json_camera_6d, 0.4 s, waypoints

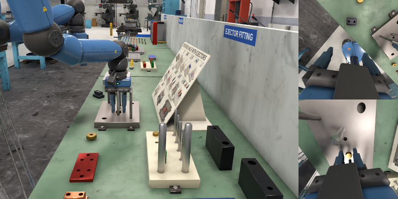R -117 36 1052, -2 95 31, 100 1 4, 30. L -310 -168 1202, -2 95 31, 60 26 -76, 94. Base. Camera 398, 2 -95 -31
{"right": {"position": [-0.117, 0.036, 1.052], "rotation": [-0.034, -0.311, 0.950, 0.999, 0.008, 0.039], "gripper": 0.030}, "left": {"position": [-0.310, -0.168, 1.202], "rotation": [0.798, -0.168, 0.579, 0.603, 0.258, -0.755], "gripper": 0.094}, "base": [0.000, 0.000, 0.000]}

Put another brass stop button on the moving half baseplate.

{"right": {"position": [-0.092, -0.005, 1.041], "rotation": [0.113, -0.308, 0.945, 0.993, 0.052, -0.102], "gripper": 0.030}, "left": {"position": [-0.310, -0.168, 1.202], "rotation": [0.798, -0.169, 0.579, 0.603, 0.258, -0.755], "gripper": 0.094}, "base": [0.000, 0.000, 0.000]}
